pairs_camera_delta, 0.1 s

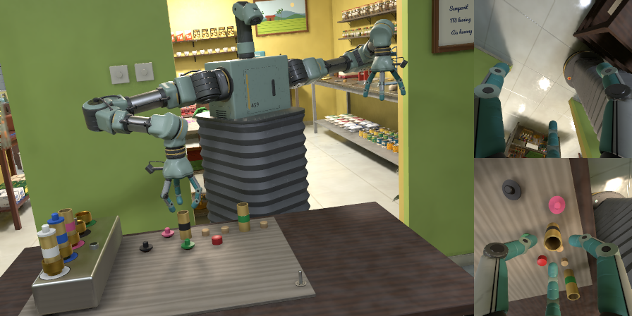R -169 141 1368, 9 97 24, 67 -24 71, 58, tips 0 -37 147, 32 19 147, -32 18 147. L 573 -248 1747, 10 97 23, -36 25 -90, 142, tips 0 82 147, 71 -41 147, -71 -41 147. Base. Camera 561, -10 -97 -23

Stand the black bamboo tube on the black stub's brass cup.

R: position x=+1 y=+3 z=+1 rotation rx=+0.0 ry=-0.2 rz=-0.2 grip=-1 thumb thumb_x=+0 thumb_y=+0 thumb_z=+0 index index_x=+1 index_y=+0 index_z=+0 middle middle_x=+0 middle_y=+0 middle_z=+0 | L: position x=+0 y=+0 z=+0 rotation rx=+0.0 ry=+0.0 rz=-0.1 | base forward=+0 left=+0 turn_left=+0.0
